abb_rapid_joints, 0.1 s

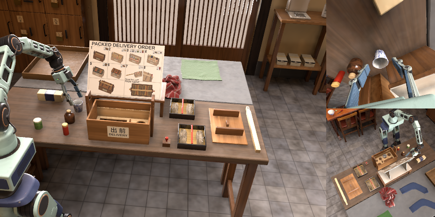R joints -13 64 -24 66 -3 59 -73, 632 -105 882, -11 -40 -91, 97 -25 0, 80. Torso joints 405. Base. Camera -884 -679 1931, 82 4 -58, 8 -100 5
MoveAbsJ [-12.9,63.8,-23.5,65.8,-2.8,59.4,-73.0], vmax, fine, tool0;
g_MoveTo 79.9;
Set_torso [405.1];
Set_base [0.0,0.0,0.0];

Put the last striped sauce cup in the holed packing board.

MoveAbsJ [-12.6,64.8,-23.3,65.9,-2.8,58.1,-72.7], vmax, fine, tool0;
